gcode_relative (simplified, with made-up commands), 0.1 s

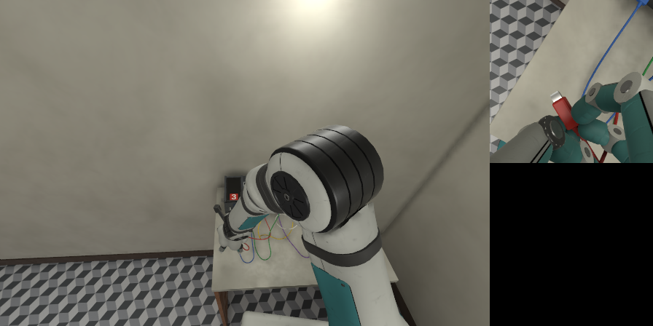R 433 299 139, 32 18 -93, -14 -96 -23, 20, tips 0 28 100, 13 -4 132, 8 10 131, -9 10 131, -12 -4 132. Base. Camera 24 198 922, 72 8 -69, 11 -99 0

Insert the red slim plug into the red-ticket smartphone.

G91 G1 X14.1 Y2.6 Z-4.0 A1.3 B0.8 C-6.7 S5.6
